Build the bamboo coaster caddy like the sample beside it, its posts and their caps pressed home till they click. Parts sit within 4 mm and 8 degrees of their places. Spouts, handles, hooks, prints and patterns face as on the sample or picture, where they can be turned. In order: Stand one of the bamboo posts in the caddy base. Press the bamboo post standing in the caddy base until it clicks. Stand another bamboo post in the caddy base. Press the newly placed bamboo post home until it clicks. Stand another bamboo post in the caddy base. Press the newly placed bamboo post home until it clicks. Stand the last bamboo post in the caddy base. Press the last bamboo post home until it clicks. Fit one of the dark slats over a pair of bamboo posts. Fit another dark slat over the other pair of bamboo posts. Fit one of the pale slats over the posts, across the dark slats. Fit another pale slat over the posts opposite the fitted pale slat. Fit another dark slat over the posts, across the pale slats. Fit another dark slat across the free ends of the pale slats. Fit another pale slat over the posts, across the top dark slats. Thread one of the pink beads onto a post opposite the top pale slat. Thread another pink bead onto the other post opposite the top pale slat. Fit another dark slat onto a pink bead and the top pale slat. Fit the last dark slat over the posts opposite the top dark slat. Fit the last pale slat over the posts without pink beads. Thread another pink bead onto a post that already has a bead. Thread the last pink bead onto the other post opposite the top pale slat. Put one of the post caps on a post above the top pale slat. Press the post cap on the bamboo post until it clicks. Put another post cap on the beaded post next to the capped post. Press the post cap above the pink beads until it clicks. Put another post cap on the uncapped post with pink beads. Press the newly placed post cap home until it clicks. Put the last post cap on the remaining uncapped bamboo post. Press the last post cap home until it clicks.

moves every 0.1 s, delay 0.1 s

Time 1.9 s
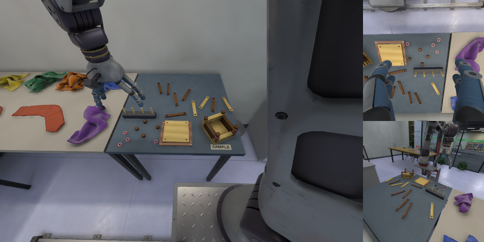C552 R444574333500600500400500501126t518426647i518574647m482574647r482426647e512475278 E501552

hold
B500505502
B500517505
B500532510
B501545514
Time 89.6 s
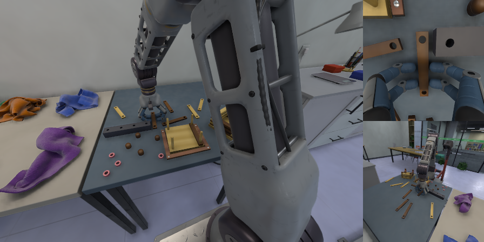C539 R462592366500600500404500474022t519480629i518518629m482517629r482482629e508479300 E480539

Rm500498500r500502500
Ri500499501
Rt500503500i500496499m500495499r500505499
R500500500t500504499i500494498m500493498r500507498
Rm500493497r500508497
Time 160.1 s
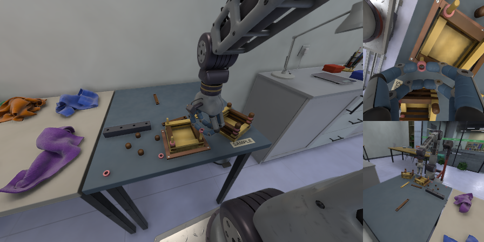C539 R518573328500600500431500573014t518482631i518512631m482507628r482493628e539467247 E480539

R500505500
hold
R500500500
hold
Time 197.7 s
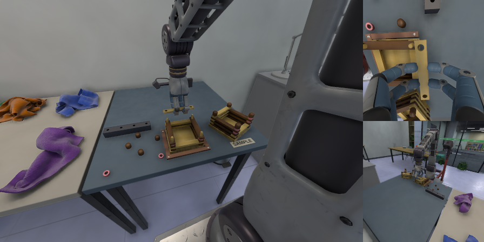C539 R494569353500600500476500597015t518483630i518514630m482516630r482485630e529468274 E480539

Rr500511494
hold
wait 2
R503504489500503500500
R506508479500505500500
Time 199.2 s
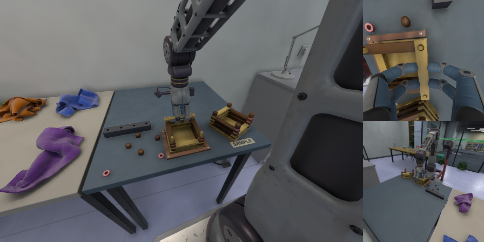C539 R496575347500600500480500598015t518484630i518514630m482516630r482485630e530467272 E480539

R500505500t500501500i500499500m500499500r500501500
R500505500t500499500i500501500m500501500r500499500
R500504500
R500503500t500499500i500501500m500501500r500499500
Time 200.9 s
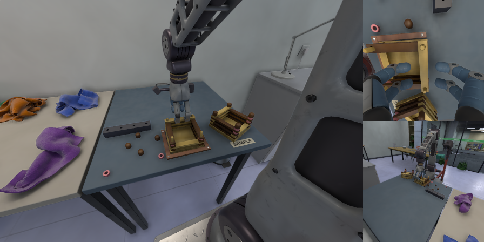C539 R494570346500600500476500597045t518469631i518530630m482530631r482470631e531467269 E480539

R469502475500481500500
R467510473500481500500
R467512473500482501500
R468513472499482501500
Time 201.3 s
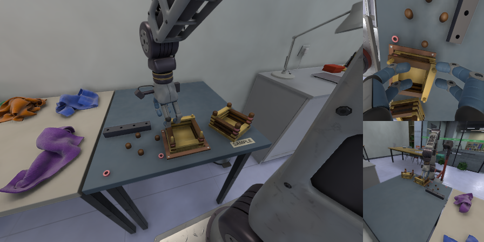C539 R482568336500600501450500587045t518469631i518530630m482531631r482469631e531467265 E480539

R468512472499481500500
R467512473500481500500
R467513473500482501500
R467513473499482501500
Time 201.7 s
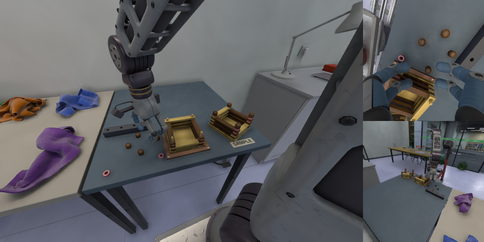C539 R468574323501600501428500569045t518469631i518530630m482531631r482469631e528467266 E480539

R467512473499481501500
R467512473500481501500
R468513473500482500500
R468513473499482500500
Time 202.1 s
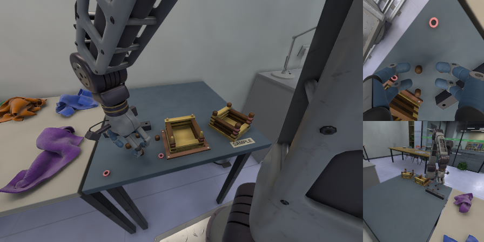C539 R453579311500600500411500546045t518469631i518530630m482531631r482469631e521468267 E480539

R470512474499483501500
R476509480500486501500
R484505487500491500500
R492503493499496500500
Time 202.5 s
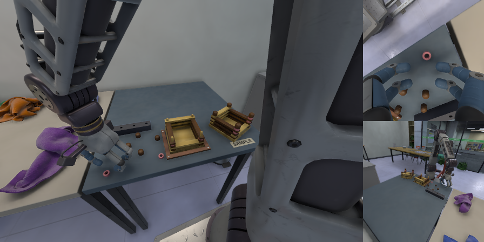C539 R440585300500600501402500521045t518469631i518530630m482531631r482469631e511470269 E480539

hold
hold
hold
hold
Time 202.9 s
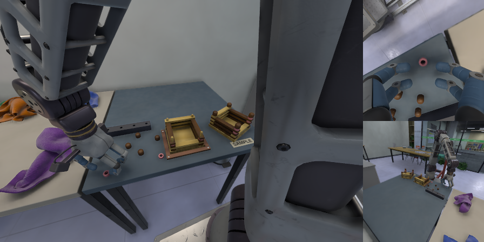C539 R439585299500600500402500519045t518469631i518530630m482531630r482469631e511470269 E480539

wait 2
R500508500t500502500i500497500m500497500r500504500
R500516500500499500500t500505500i500493500m500493500r500507500
R500516501t500508500i500490500m500490500r500510500
R500511501t500510500i500489500m500488500r500511500
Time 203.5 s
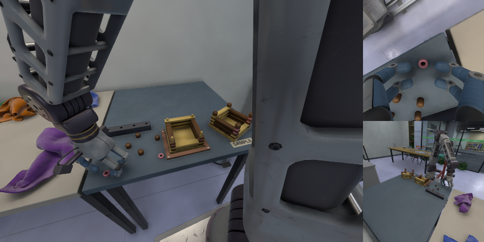C539 R439589299500600500402500519041t518471631i518528630m482528631r482472631e509470269 E480539

R500506500t500510500i500489500m500489500r500511500
Rt500508500i500495500m500495500r500505500
R500502500t500506500i500496500m500496500r500504500
Rt500496499i500497499m500497499r500503499
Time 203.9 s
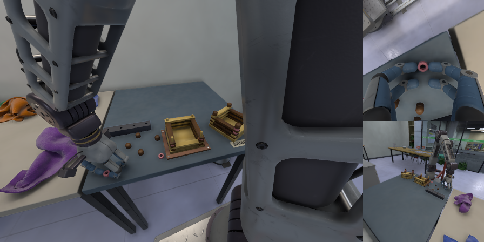C539 R439591299500600500402500519017t518483631i518516630m482516630r482484630e508471270 E480539

Rt500497498i500494497m500494497r500506497
Ri500493497
Rt500503499i500493498m500493498r500507498
hold
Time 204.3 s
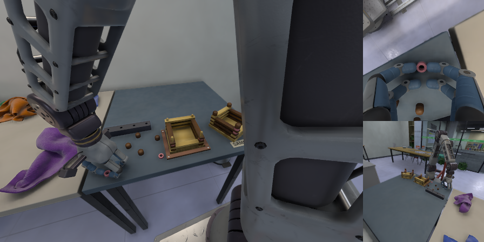C539 R439592299500600500402500519016t518481629i518513629m482512628r482488628e507471270 E480539

Rt500504500m500496500
R500497500t500505499i500494499m500497500r500503500
R500493500
R502485501500497500500t500506499i500492498m500497500r500503500
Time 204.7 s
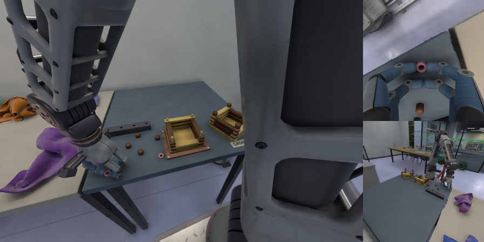C539 R439591299500600499402500519014t518482630i518512630m482507628r482493628e508471270 E480539

R506479502500493500500
R516477506500488500500
R527479511500484500500
R534483514500482500500
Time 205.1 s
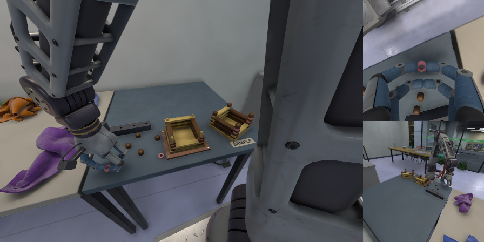C539 R444582301500600499400500505014t519482631i518512631m482506629r482493629e518468267 E480539

R536487514500482500500
R537488514500482500500
R538489515501482500500
R537489515501482499500
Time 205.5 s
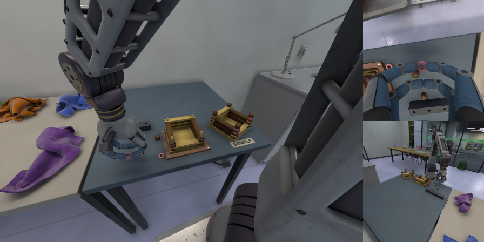C539 R457577306499600499402499481014t519482631i518512631m482506629r482493629e527467263 E480539

R537489514500482499500
R537489514500482499500
R538489515500482499500
R537489515501482500500
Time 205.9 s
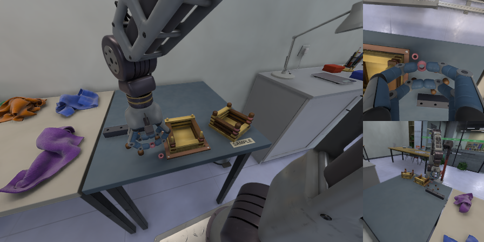C539 R476571314499600499412499452014t519482631i518512631m482506629r482493629e539466255 E480539

R537489515501482500500
R537488515500482499500
R537489515500482499500
R537489515501482499500i500491495
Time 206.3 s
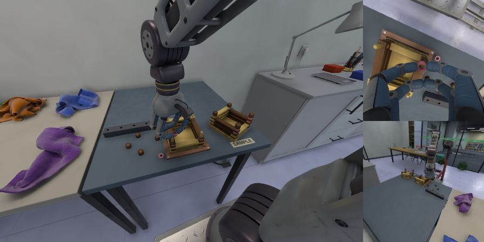C539 R490567319499600499426498433014t519482631i518512631m482506629r482493629e542467250 E480539

R536490514500482499500
R532496513500484499500
R526504510500486499500
R515511506501489499500
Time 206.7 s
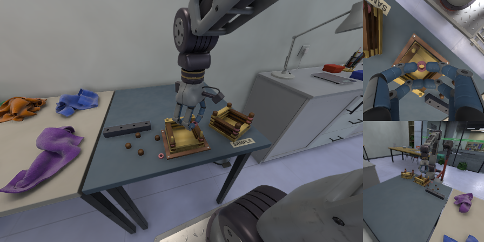C539 R506563326499600499445499416014t519482631i518512631m482506629r482493629e542467245 E480539

R505514502501492499500
R500509500500495500500
hold
hold
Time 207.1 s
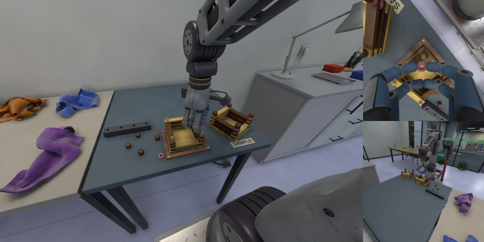C539 R509568327499600499457499410014t519482631i518512631m482506629r482493629e540467247 E480539

hold
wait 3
R503506497
R505511495
R504511496
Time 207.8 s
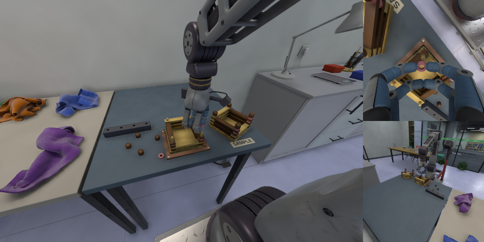C539 R510569327499600499457499410014t519482631i518512631m482506629r482493629e540467246 E480539

R501509498
R500508500
R500508500
R500506500
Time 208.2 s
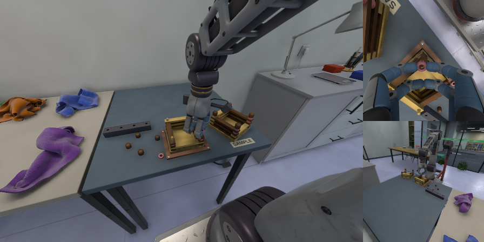C539 R511573326499600499457499410014t519482631i518512631m482506629r482493629e540467247 E480539

hold
hold
hold
R500502500t500502499i500496498m500499499r500501499
R500505500t500501500i500499500m500499500r500501500
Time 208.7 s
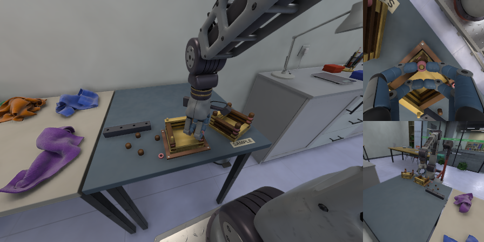C539 R511575326499600499457499410014t519482631i518512631m482506629r482493629e540467248 E480539

R500505500t500499500i500501500m500501500r500499500
R500504500
Rt500499500i500501500m500502500r500498500
R500501500t500499500
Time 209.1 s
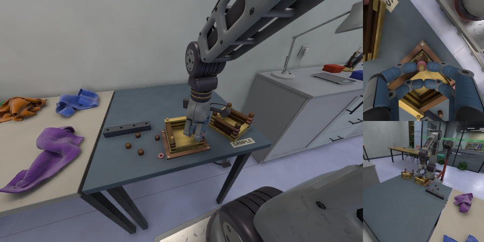C539 R511577326499600499457499410017t519481632i518513632m482507629r482492629e539467249 E480539

Rt500495499i500505499m500505500r500495500
Rt500493499i500509499m500512501r500488501
Rt500495499i500508499m500512501r500488501
Rt500499500m500510501
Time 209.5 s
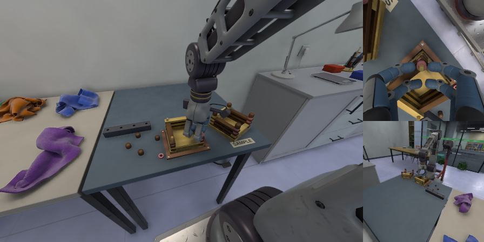C539 R511577326499600499457499410025t518476631i518517631m482512629r482488629e539467249 E480539

Rt500503500r500495501
hold
hold
R500499500t500498500i500503500m500504500r500496500
R500496500t500494500i500507500m500507500r500493500
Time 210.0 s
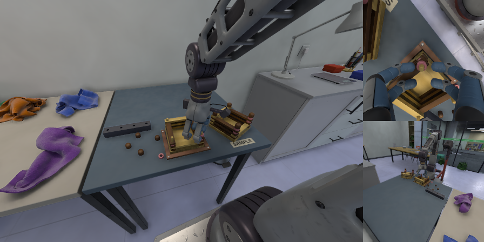C539 R511577326499600499457499410029t519477631i518522631m482522630r482478631e539467249 E480539

R499490500501498500500t500493500i500508500m500508500r500492500
R496484499501494500500
R486483494500489500500t500497500
R475486489499484500500
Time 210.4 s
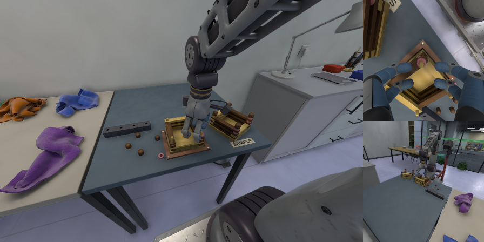C539 R510573325499600500460500408043t519471631i518530631m482529631r482471631e540467247 E480539

R469492486500482500500
R467498485500482500500
R466501485500483500500
R466501485499483500500
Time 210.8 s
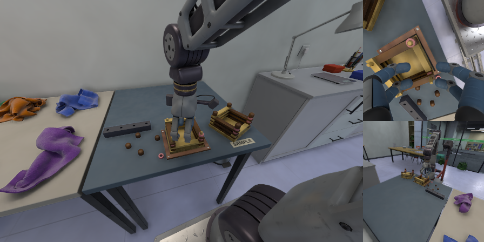C539 R498569320500600500485500401045t519469631i518531631m482530631r482470631e543467247 E480539

R466501485499482501500
R467502485500482501500
R469508486500482501500
R473516488499483501500
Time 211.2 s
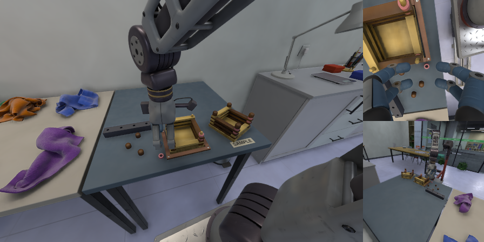C539 R483569313500600500511500401046t519469631i518531631m482530631r482470631e542467251 E480539

R483527493499487500500
R492533497500491500500
R498528499500495501500
R500519499
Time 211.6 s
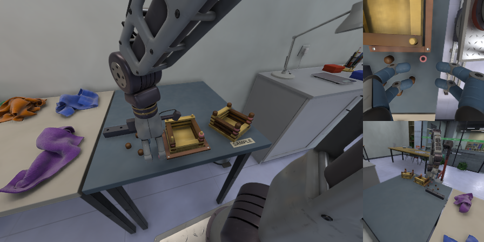C539 R475580310501600499532499405046t519469631i518531631m482530631r482470631e535466259 E480539

R500510500
hold
hold
hold
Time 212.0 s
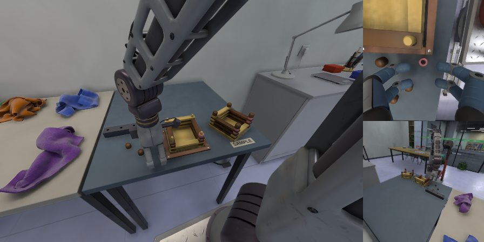C539 R475585310500600499533500406046t519469631i518531631m482530631r482470631e533466261 E480539

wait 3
R500508500t500501500i500496500m500497500r500504500
R500515500t500505500i500493500m500493500r500507500
R500516500t500508500i500490500m500490500r500510500
R500511500t500511500i500489500m500488500r500511500
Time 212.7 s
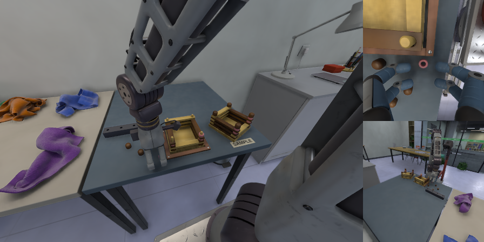C539 R475589310500600499533499406041t519471631i518528631m482528631r482473631e531466262 E480539

R500506500t500510500i500489500m500489500r500510500
R500502500t500508500i500495500m500495500r500505500
Rt500506500i500496500m500496500r500504500
Rt500496500i500497499m500497499r500504499
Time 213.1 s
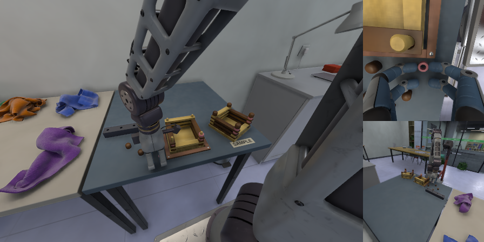C539 R475591310499600500533500405018t519483631i518516630m482516631r482484631e529467264 E480539

Rt500497499i500493497m500493497r500507497
Rr500505497
R500501500t500503499i500493498m500493498r500507498
Rt500504499i500495499m500495499
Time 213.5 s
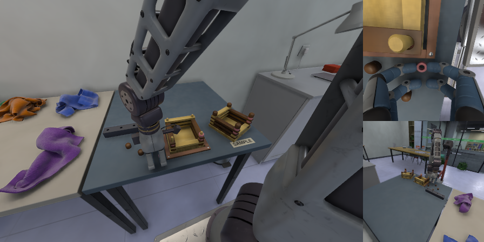C539 R475592310500600499533500405016t518481629i518513629m482511628r482489628e529467264 E480539

Rt500505499i500495499
R500497500i500494499m500497500r500503500
R500493500r500503499
R501487500t500505498i500493497m500497499
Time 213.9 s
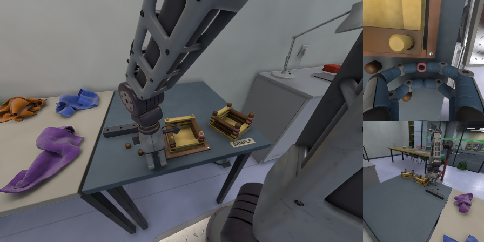C539 R475591310500600499533500406014t518482630i518512630m482507628r482493628e529467264 E480539

R502481501
R505471504
R509463507
R514461510
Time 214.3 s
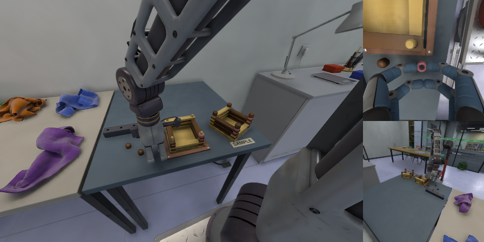C539 R476583310499600499533500405014t519482630i518512631m482506628r482493628e535466259 E480539

R516464511
R513473510
R509484507
R505497504
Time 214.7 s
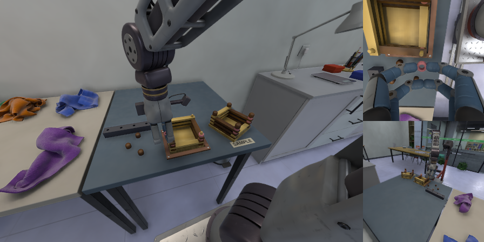C539 R482567315499600499533500406014t519482630i518512631m482506628r482493628e541467252 E480539

R502506501
hold
R500502500
hold
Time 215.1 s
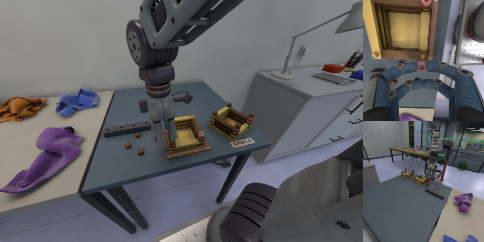C539 R483568315499600499533499406014t519482630i518512631m482506628r482493628e541467252 E480539

hold
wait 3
R504507500t500504499i500492496
R507513500
R505512500
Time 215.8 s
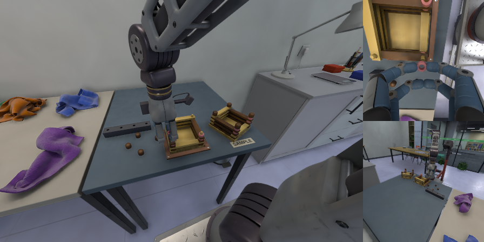C539 R484570316500600499533499406014t519482630i518512631m482506628r482493628e541467252 E480539

R501509500
R500509500
R500508500
R500505500
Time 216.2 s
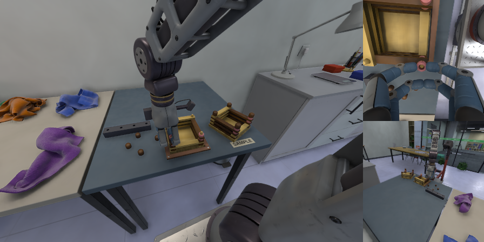C539 R485574316499600499533500406014t519482631i518512631m482506628r482493628e540466253 E480539

hold
hold
hold
R500503500t500502499i500496499m500499500r500501500
R500505500t500501500i500499500m500499500r500501500
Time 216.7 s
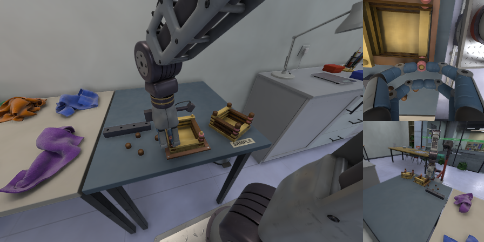C539 R485575316499600499533500406014t519482631i518512631m482506628r482493628e540466254 E480539

R500505500t500499500i500501500m500501500r500499500
R500504500
Rt500499499i500501499m500502499r500498499
R500501500t500498500m500502500r500498500
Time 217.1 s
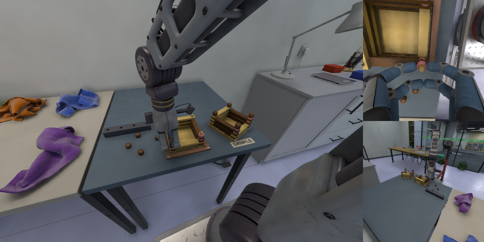C539 R485577316500600499533500406017t519481631i518513631m482507629r482492629e539466255 E480539

Rt500495500i500505499m500505500r500495500
Rt500491501i500510499m500512501r500488501
Ri500508500m500512502r500488502
hold
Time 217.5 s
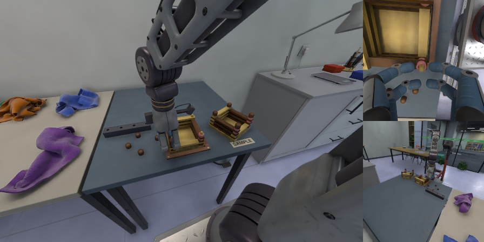C539 R485577316500600499533500406028t518475630i518519630m482515629r482485629e539466255 E480539

Rm500505501
hold
Rt500499500r500499500
Rt500501500
hold
R500500500t500502500
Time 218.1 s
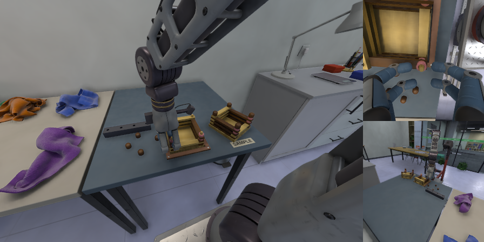C539 R485577316500600500533500406034t519472631i518522631m482522630r482479630e539466255 E480539

R500499500t500502500
R500496500
R500492500t500502500
R500486500t500502500
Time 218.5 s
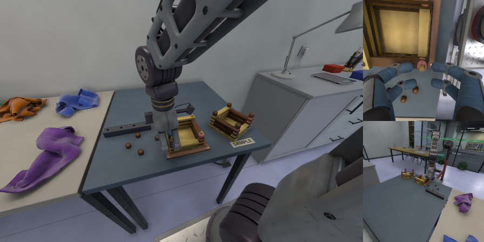C539 R485576316499600499533500406032t519475630i518522631m482522630r482478630e539466254 E480539

R500477500t500503500
R500470500
R500473500
R500482500
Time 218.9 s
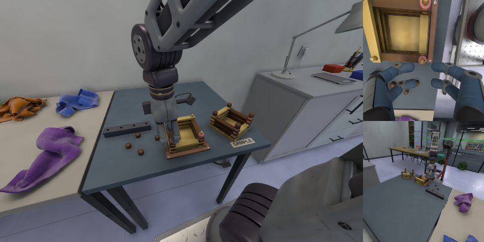C539 R485567316499600500533500406029t519477631i518522631m482522630r482478630e542467251 E480539

R500492500
R500498500
hold
hold
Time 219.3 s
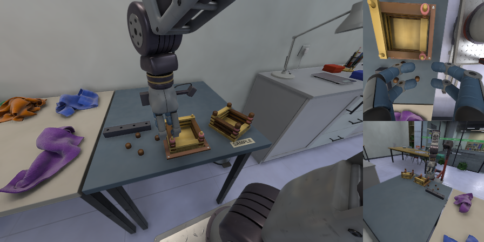C539 R485562315499600499533500406028t519478631i518522631m482522630r482478630e544467249 E480539

Rt500498502i500502502m500502502r500498502
Rt500488511i500513511m500513511r500487511
Rt500474516i500531517m500532517r500468517
Rt500458514i500540514m500540514r500460514
Rt500465506i500535506m500535506r500464506
Rt500474500i500525500m500525500r500475500
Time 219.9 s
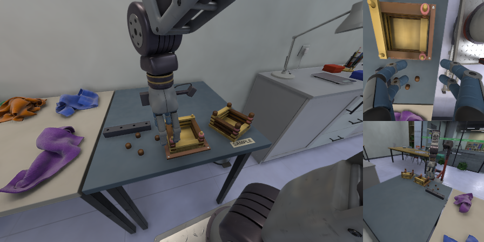C539 R485562316499600499533500406081t519452647i518549647m482549647r482451647e544467249 E480539

hold
Rm500506499
hold
Rt500508500i500496500m500496500r500504500
